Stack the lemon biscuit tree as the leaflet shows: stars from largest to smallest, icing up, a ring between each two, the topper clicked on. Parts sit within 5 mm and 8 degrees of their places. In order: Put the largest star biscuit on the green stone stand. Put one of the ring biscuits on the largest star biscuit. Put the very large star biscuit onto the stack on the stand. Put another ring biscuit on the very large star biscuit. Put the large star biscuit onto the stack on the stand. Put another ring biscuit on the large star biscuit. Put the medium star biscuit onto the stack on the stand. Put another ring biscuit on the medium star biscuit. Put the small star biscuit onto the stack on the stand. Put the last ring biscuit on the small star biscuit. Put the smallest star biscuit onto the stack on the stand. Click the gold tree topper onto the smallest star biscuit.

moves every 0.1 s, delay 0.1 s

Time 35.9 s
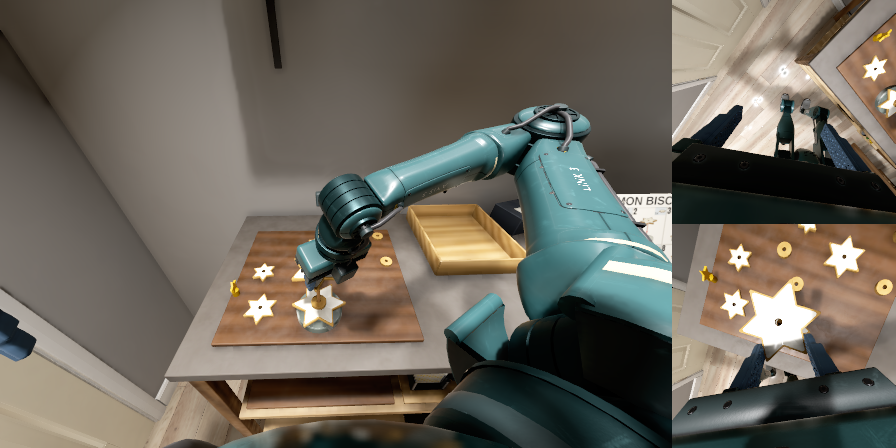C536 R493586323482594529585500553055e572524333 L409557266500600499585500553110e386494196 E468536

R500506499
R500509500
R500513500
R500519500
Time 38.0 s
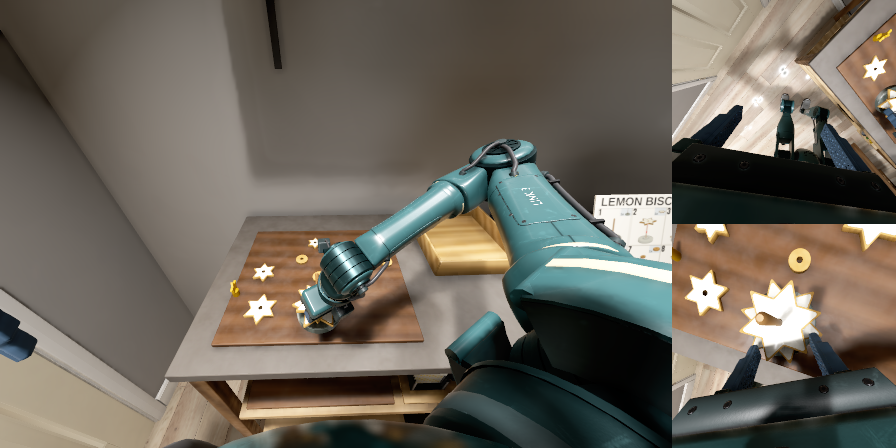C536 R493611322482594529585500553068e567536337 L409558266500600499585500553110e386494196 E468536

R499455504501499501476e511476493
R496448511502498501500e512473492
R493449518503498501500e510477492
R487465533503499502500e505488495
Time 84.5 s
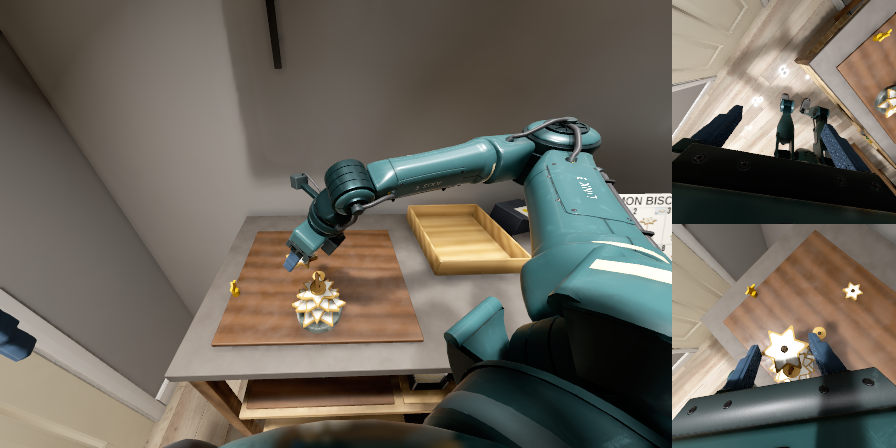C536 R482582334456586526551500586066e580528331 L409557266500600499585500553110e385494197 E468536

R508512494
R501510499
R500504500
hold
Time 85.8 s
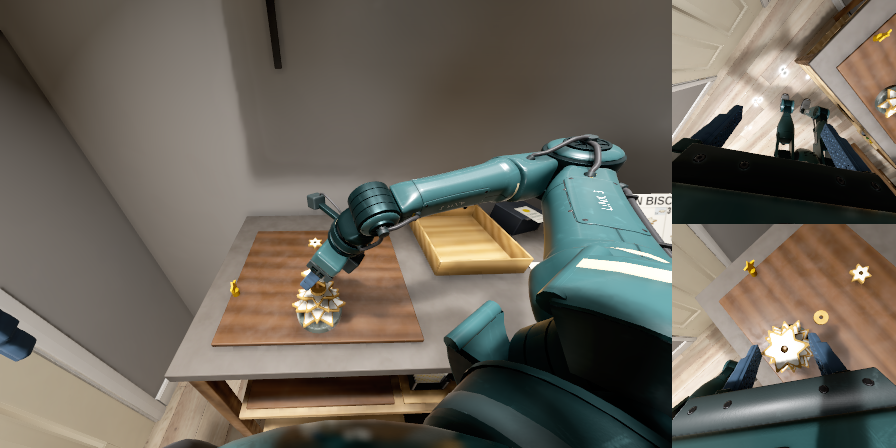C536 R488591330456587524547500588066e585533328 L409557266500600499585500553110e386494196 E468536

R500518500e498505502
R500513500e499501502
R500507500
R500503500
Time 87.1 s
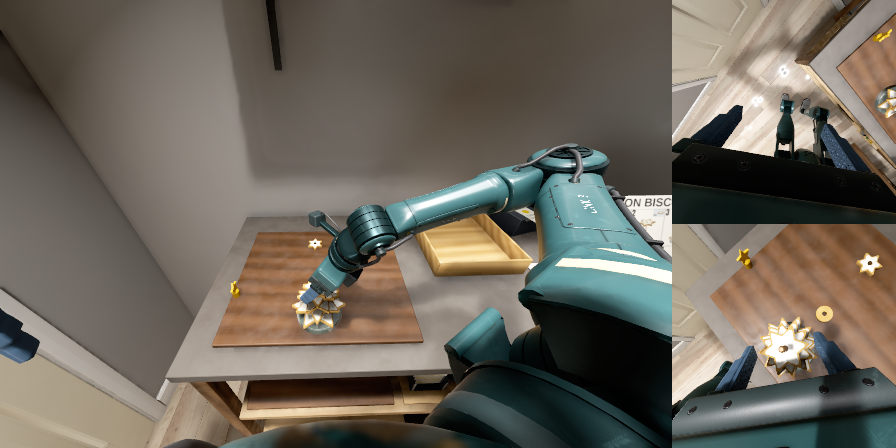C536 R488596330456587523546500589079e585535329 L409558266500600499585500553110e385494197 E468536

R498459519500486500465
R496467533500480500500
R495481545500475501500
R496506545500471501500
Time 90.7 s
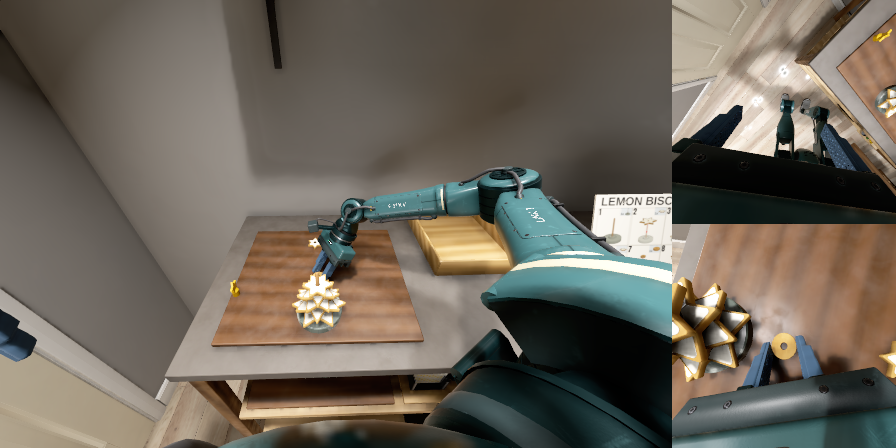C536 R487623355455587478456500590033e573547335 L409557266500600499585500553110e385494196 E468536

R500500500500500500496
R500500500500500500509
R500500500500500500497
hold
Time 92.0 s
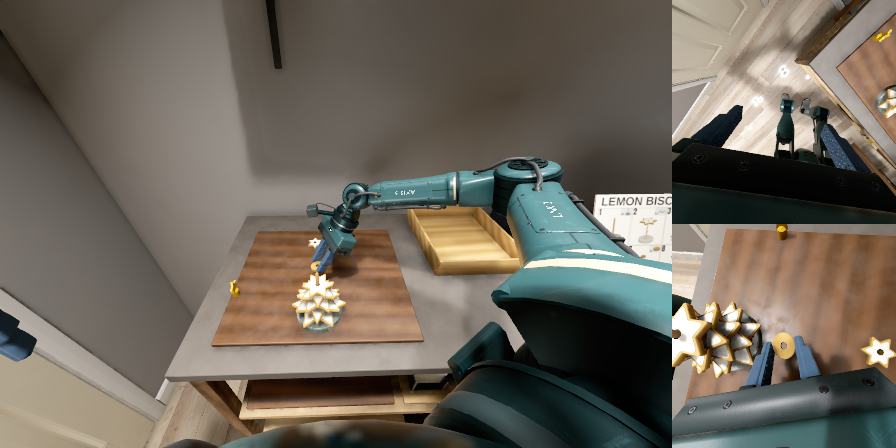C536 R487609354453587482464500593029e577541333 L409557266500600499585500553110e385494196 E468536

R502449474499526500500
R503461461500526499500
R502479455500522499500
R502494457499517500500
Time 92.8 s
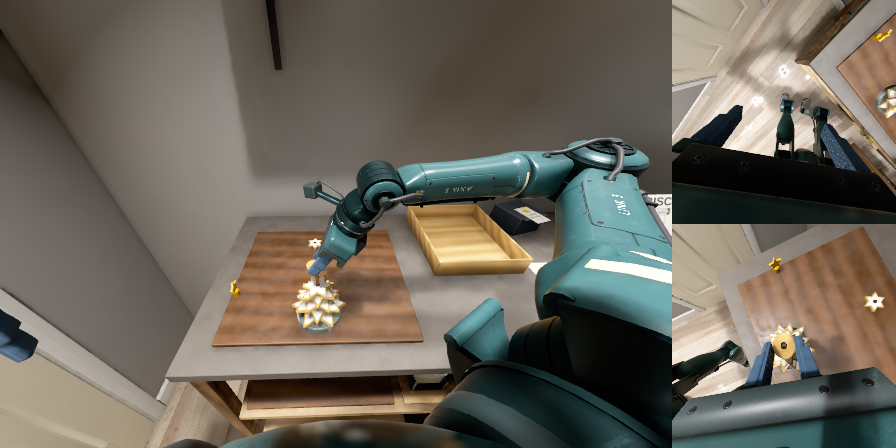C536 R488586330451587510518499598029e590533325 L409558266500600499585500553110e385494197 E468536

hold
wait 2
R502501499
R504502499
R503504499
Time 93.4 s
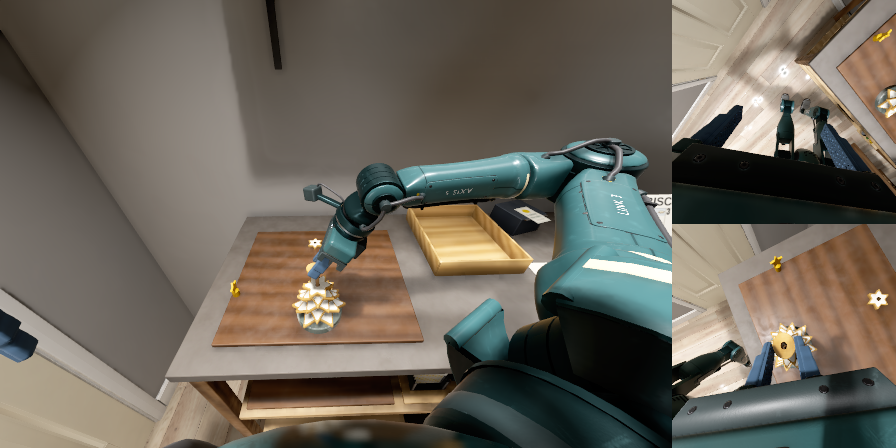C536 R488586329451587509518500598029e590533325 L409558266500600499585500553110e385494197 E468536

R501506499
R500509500
R499512500
R499517500
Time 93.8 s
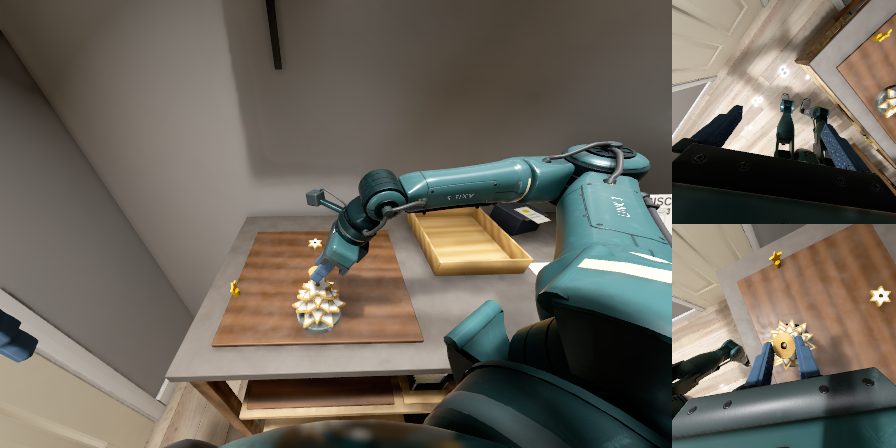C536 R489589329451587509518500598029e590534325 L409558266500600499585500553110e385494197 E468536

R500520500
R500516500
R500510500
hold
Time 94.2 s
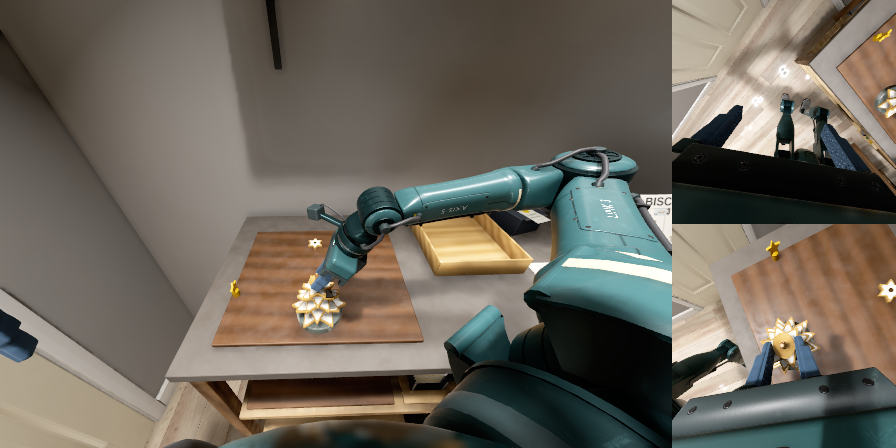C536 R489596329451587509518500598029e590536325 L409558266500600499585500553110e385494197 E468536

R500501500500500500518
hold
hold
hold
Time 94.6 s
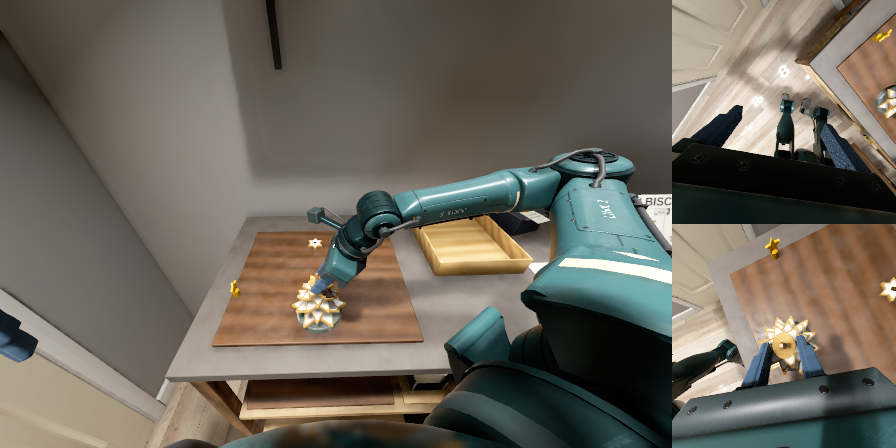C536 R489597329451587509518500598040e589537326 L409558266500600499585500553110e385494197 E468536

hold
hold
R502492500e501495498
R505482502500501500500
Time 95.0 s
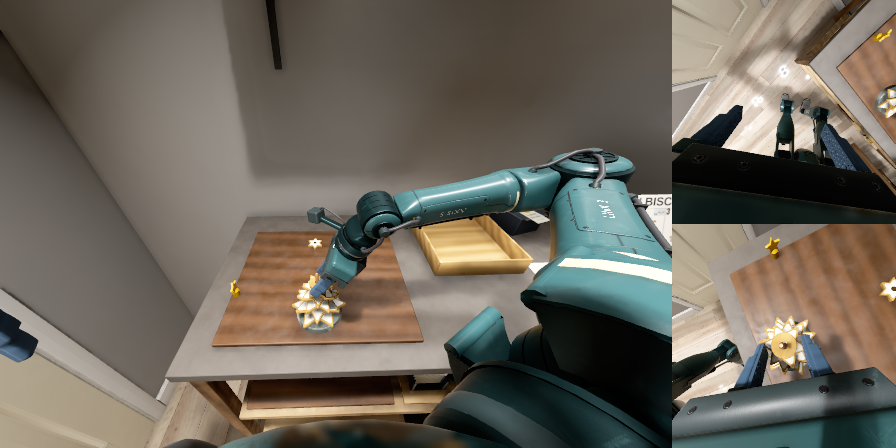C536 R489597329451587509518500598047e589537326 L409558266500600499585500553110e385494197 E468536

R512473512500505500500
R518472526500509500522
R512485545500514500500
R501502559500519500500
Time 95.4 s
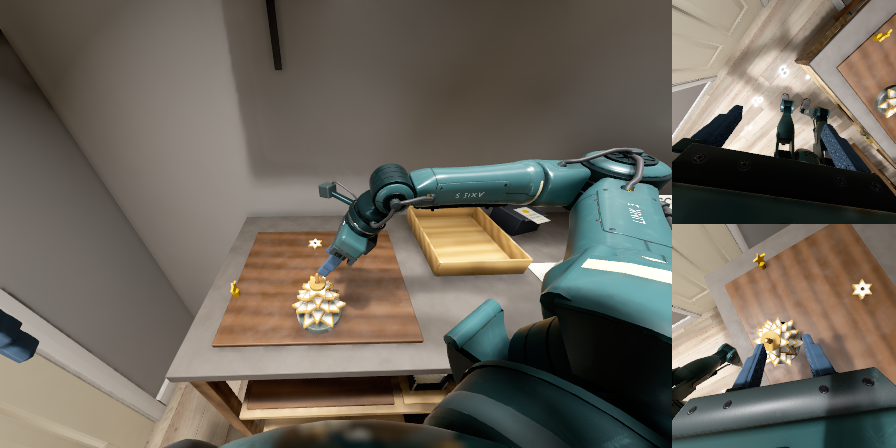C536 R494587337452587514528500596055e595535322 L409558266500600499585500553110e385495197 E468536

R492514565500522500500e477496517
R487519565500523500500e470495521
R485523563500524500500e463497523
R484527560500524500500e461500522
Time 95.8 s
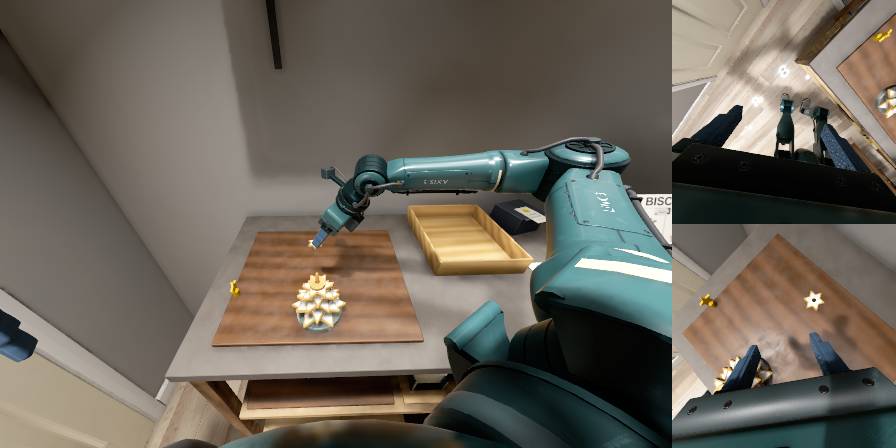C536 R491592365459587528557501582069e587533327 L409558266500600499584500553110e385494197 E468536

R483533555501523500500e456504521
R483538549501521500500
R485541537501517500500
R488542524501512500500
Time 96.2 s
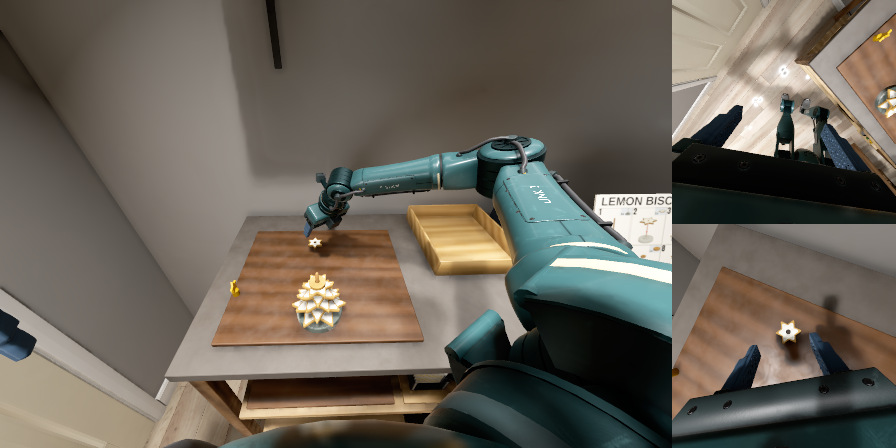C536 R484609389472587540582500557069e564537338 L409557266500600499585500553110e386494196 E468536

R493533512501507500500
R496521504501504501500
R499510500
hold
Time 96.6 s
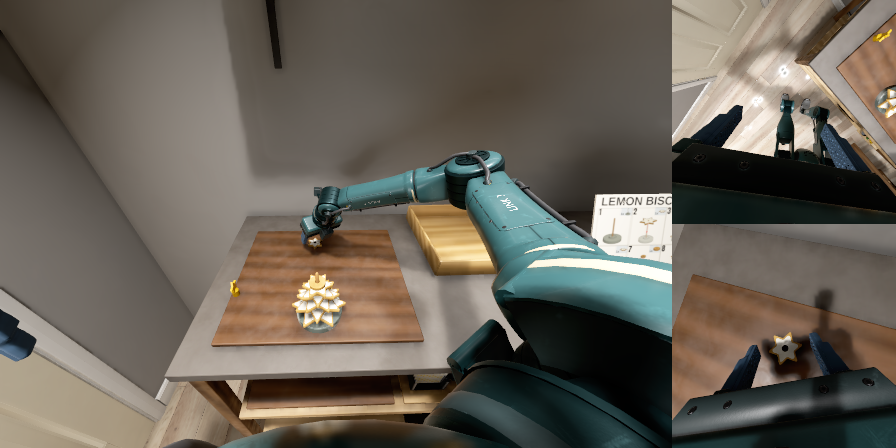C536 R482619392474587543586500551069e559541339 L409557266500600499585500553110e385494196 E468536

hold
hold
hold
R500505500
R500510500500499500494
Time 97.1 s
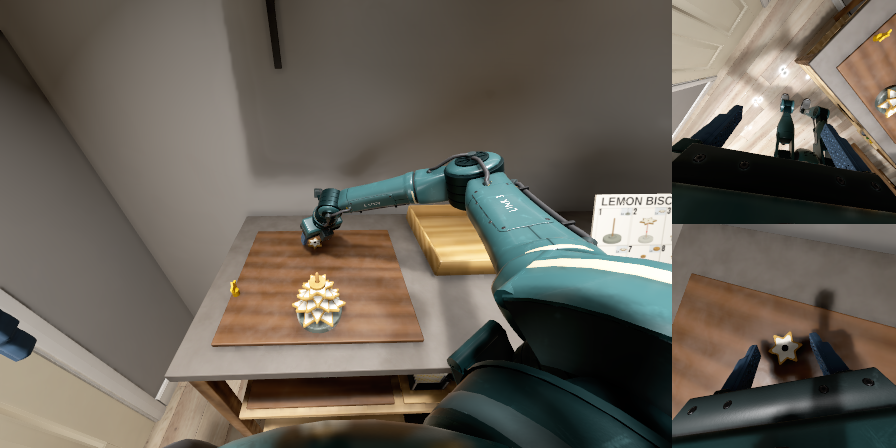C536 R482619392474586543586500551069e559542339 L409557266500600499585500553110e385494196 E468536

R500510500
R500506500
hold
hold
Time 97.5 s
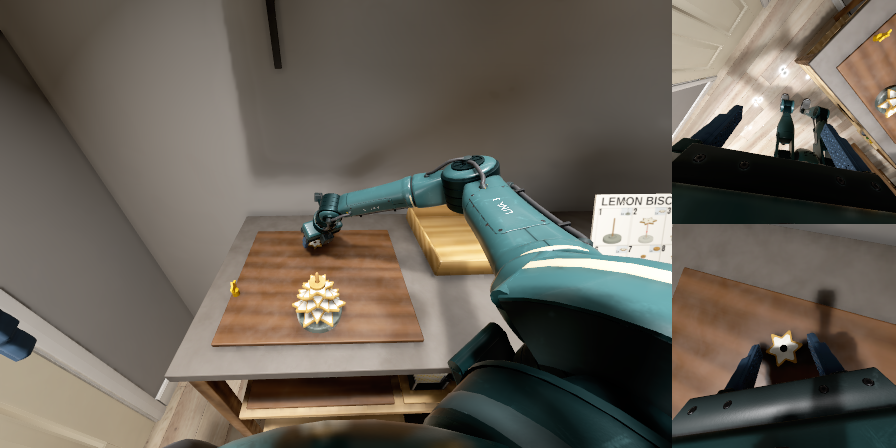C536 R482623392474586543585500552063e558543339 L409557266500600499585500553110e385494196 E468536

R500500500500500500485
hold
hold
hold
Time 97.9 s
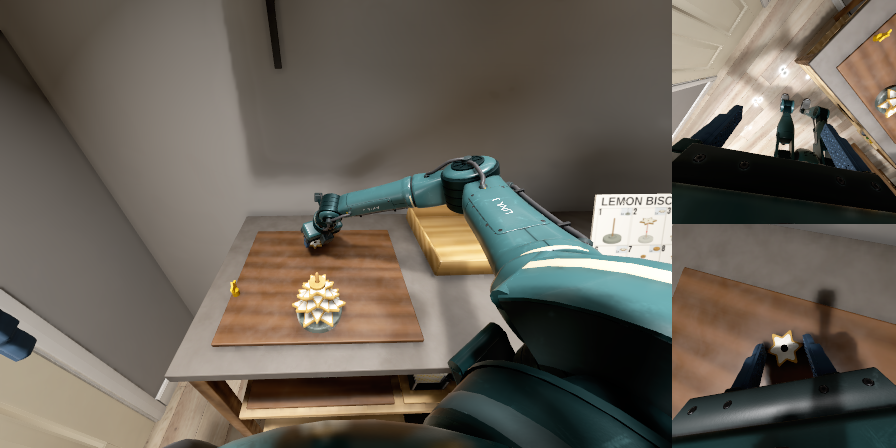C536 R482623392474586543585500552051e558543339 L409557266500600499585500553110e385494196 E468536

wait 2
R500493500
R500484498
R501471489
R503462478e516478496
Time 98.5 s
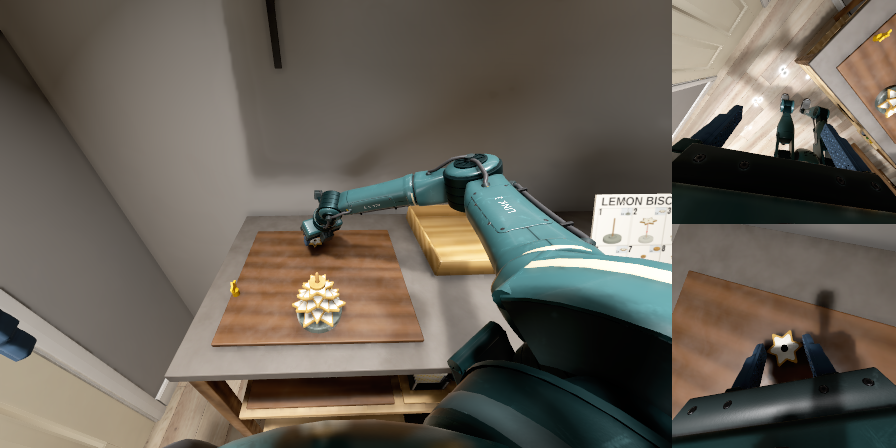C536 R482619392473586543585500552051e559542339 L409557266500600499585500553110e385494196 E468536

R505461465500500499500e521479494
R506466453e521485493
R506470448e522486492
R507472446e519487492
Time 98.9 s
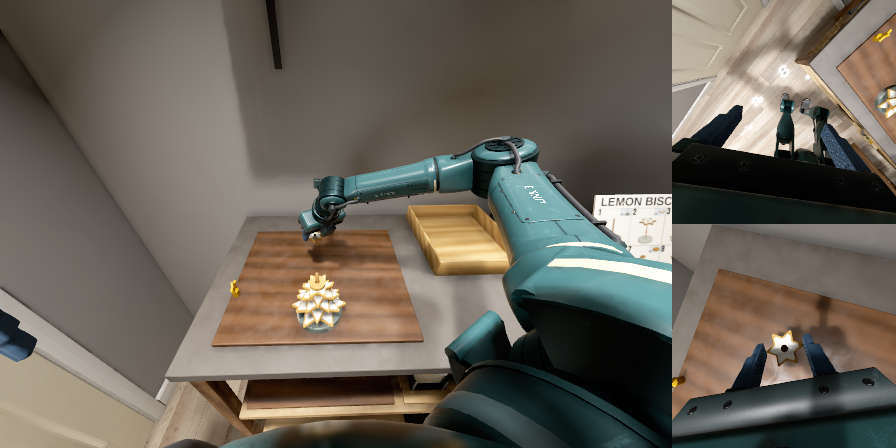C536 R484604378474586543585500552051e567534337 L409558266500600499585500553110e385494197 E468536

R507473445499499499500
R507474445
R507475444
R506478444
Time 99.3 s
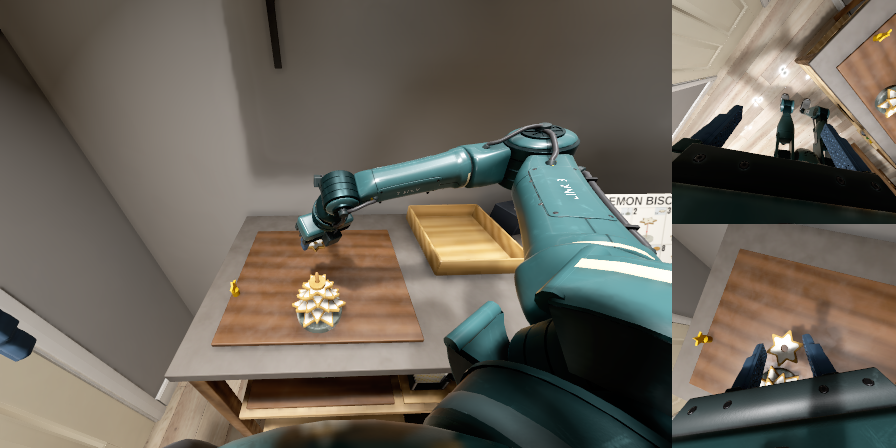C536 R486591354473586543585500553051e574529333 L409557266500600499585500553110e385494196 E468536

R506483450e495486499
R505490460
R503501474
R501508488
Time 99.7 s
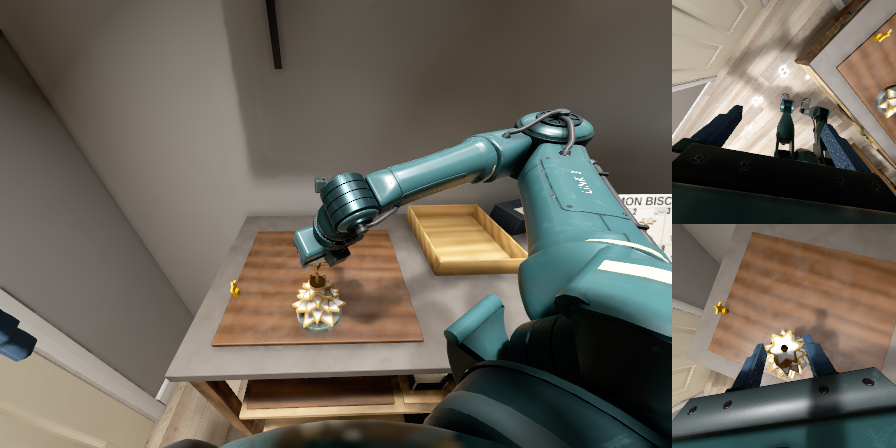C536 R489583333473586543585500553051e574525333 L409557266500600499585500553110e385494197 E468536

R500507497
R500503499
hold
R500500500
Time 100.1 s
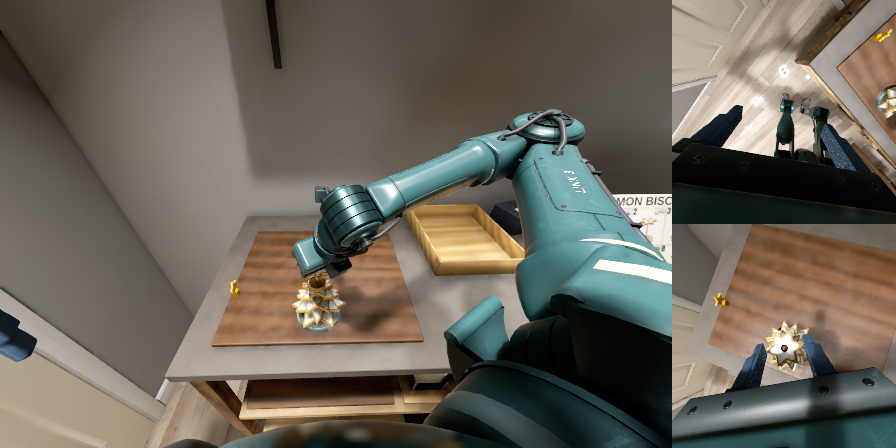C536 R489586330473587542585500553051e572526334 L409558266500600499585500553110e385494197 E468536

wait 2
R499502499
R499505499
R499508499
R499510499
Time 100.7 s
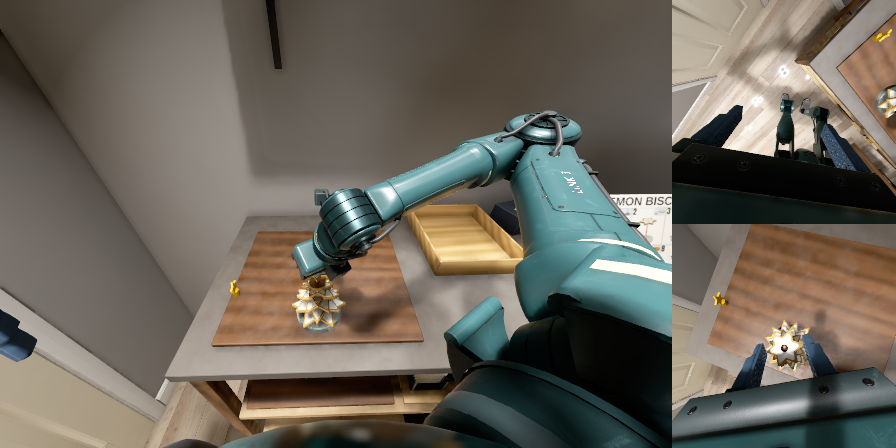C536 R489587330473587542585500553051e572526334 L409558266500600499585500553110e385494196 E468536

R500514500
R500517500
R500514500
R500508500
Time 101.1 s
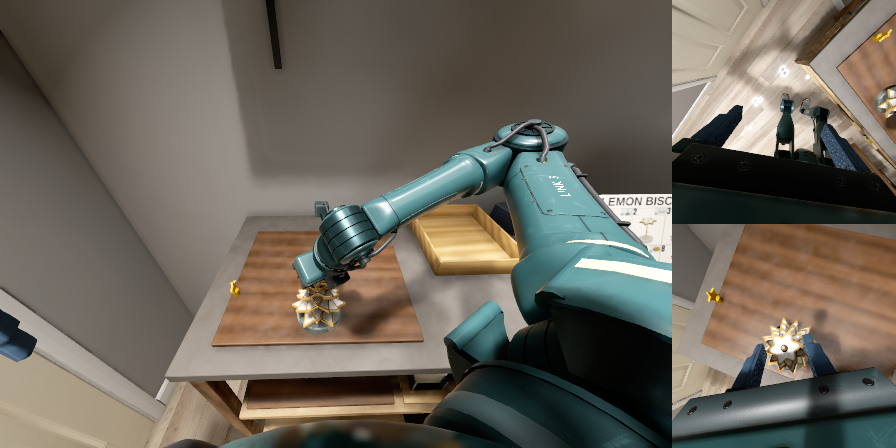C536 R488593330474587542585500553051e570529335 L409558266500600499585500553110e385494196 E468536

hold
R501502499500500500513
hold
hold
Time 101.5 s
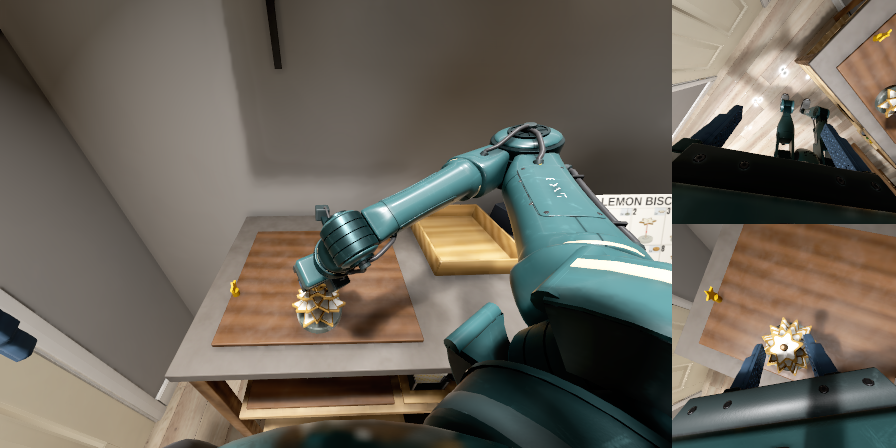C536 R488595329473587542585500553063e570530335 L409558266500600499585500553110e385494196 E468536

hold
hold
hold
R500493501
R497485501500499500500
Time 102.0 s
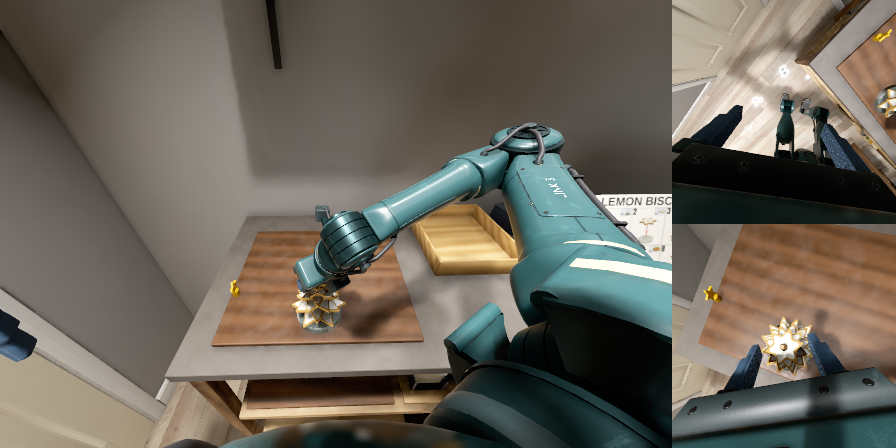C536 R488595329473587542585500553064e570530335 L409558266500600499585500553110e385494196 E468536

R483481504500493499500e492487501
R467483508499486499487e482486503
R454492510499479499500e475492506
R449503511498474499500e471499507
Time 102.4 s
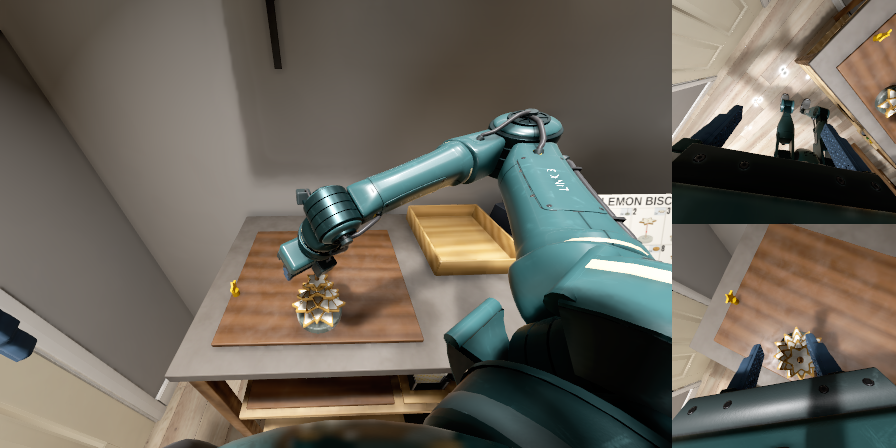C536 R479587332469587537576500564055e567526336 L409557266500600499585500553110e385494197 E468536

R449509511498472499500
R452511510499471499500
R454512509499471499500
R455514509499471499500
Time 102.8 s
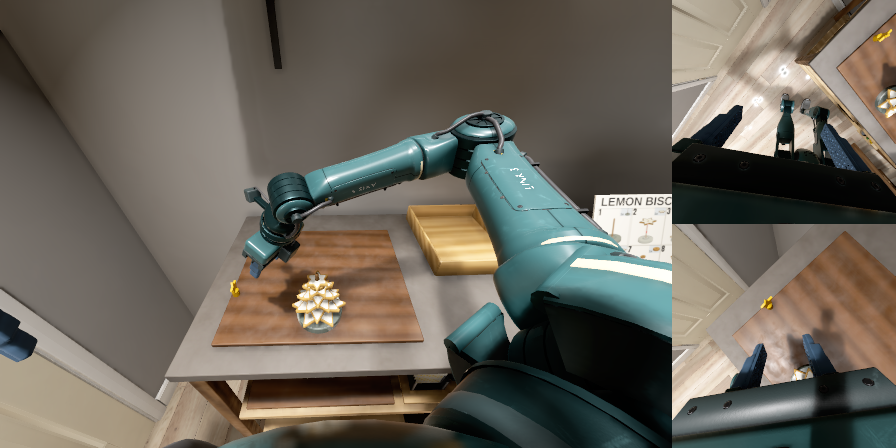C536 R457591337459589520543500590051e554527338 L409558266500600499585501553110e385494197 E468536

R454518510499470499500
R454522509500471499500
R463528507500477499500
R475531505500483499500
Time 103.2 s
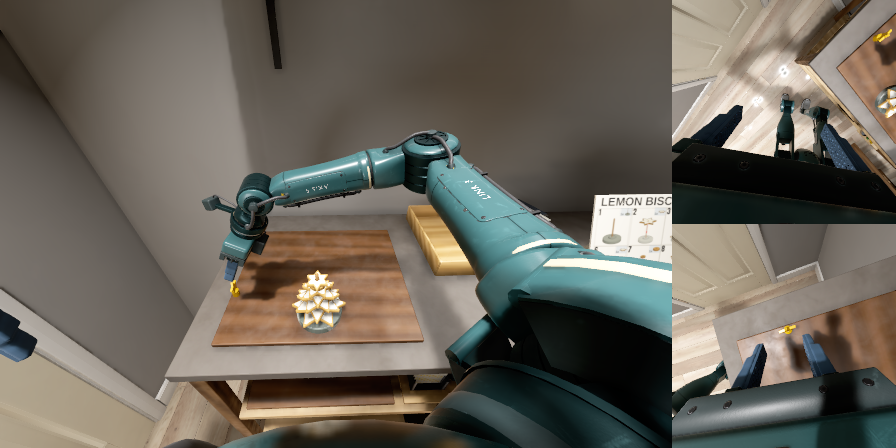C536 R437601341457590500499500600051e533536339 L409558266500600499585501553110e386494196 E468536

R487526503500489500500
R496517501500495500500
R500509500
hold
